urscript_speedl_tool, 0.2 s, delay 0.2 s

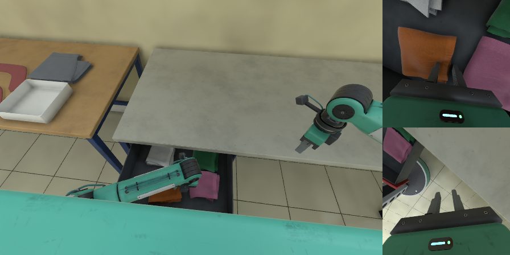R 376 506 284, 0 100 0, 73 0 68, 29. L -55 807 236, -24 97 -2, 97 24 3, 32. Base. Head 6 54. Camera 1470, 0 81 58, 100 0 0

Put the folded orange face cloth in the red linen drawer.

speedl(in_tool([0.000, 0.000, 0.000, 0.00, 0.00, 0.00]), a=5) # right
rq_move(188) # right
speedl(in_tool([0.002, 0.007, 0.016, 0.00, 0.00, 0.00]), a=5) # left
rq_move(180) # left
set_base([0.000, 0.000, 0.00])
set_head([0.00, 0.00])
